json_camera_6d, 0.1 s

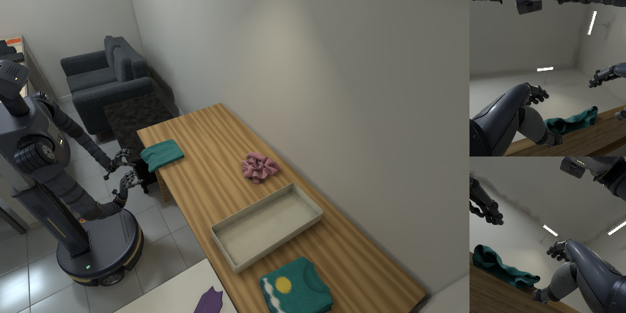R -569 118 1481, 80 -55 25, -18 -62 -76, 81, tips 15 -1 124, 21 95 125, 4 95 125, -12 95 122, -28 97 106. L -649 20 1580, 99 3 -16, 10 67 73, 81, tips 15 1 124, 21 -95 126, 4 -95 125, -13 -96 121, -27 -95 107. Base. Camera 1896, 0 -72 -69
{"right": {"position": [-0.569, 0.118, 1.481], "rotation": [-0.573, -0.564, 0.595, -0.184, -0.619, -0.764], "gripper": 0.081, "thumb": [0.015, -0.001, 0.124], "index": [0.021, 0.095, 0.125], "middle": [0.004, 0.095, 0.125], "ring": [-0.012, 0.095, 0.122], "little": [-0.028, 0.097, 0.106]}, "left": {"position": [-0.649, 0.020, 1.580], "rotation": [-0.130, 0.740, -0.659, 0.102, 0.672, 0.734], "gripper": 0.081, "thumb": [0.015, 0.001, 0.124], "index": [0.021, -0.095, 0.126], "middle": [0.004, -0.095, 0.125], "ring": [-0.013, -0.096, 0.121], "little": [-0.027, -0.095, 0.107]}, "base": [0.000, 0.000, 0.000]}

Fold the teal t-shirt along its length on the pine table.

{"right": {"position": [-0.570, 0.119, 1.488], "rotation": [-0.552, -0.579, 0.601, -0.238, -0.581, -0.778], "gripper": 0.081, "thumb": [0.015, -0.001, 0.124], "index": [0.021, 0.095, 0.125], "middle": [0.004, 0.095, 0.125], "ring": [-0.013, 0.095, 0.122], "little": [-0.028, 0.097, 0.107]}, "left": {"position": [-0.646, 0.033, 1.578], "rotation": [-0.119, 0.788, -0.605, 0.196, 0.615, 0.763], "gripper": 0.081, "thumb": [0.015, 0.001, 0.124], "index": [0.021, -0.095, 0.126], "middle": [0.004, -0.095, 0.125], "ring": [-0.013, -0.096, 0.121], "little": [-0.028, -0.096, 0.107]}, "base": [0.000, 0.000, 0.000]}
